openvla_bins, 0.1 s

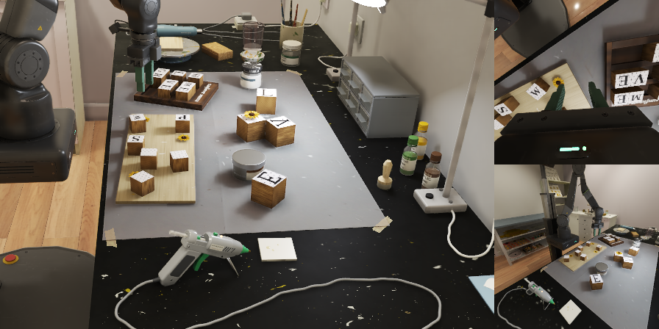R -283 -224 1712, -5 86 50, 29 -47 84, 46. Base. Camera 764, 5 -87 -49

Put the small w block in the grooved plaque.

127 138 111 125 164 148 107 128 128 128
